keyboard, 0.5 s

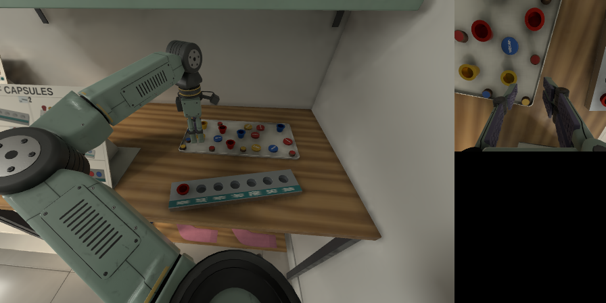R -108 366 466, 1 100 -1, 13 -1 -99, 47. Base. Head 6 45. Camera 1247, 0 70 71, 100 0 0

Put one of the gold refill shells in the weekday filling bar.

> d5 f10 w42
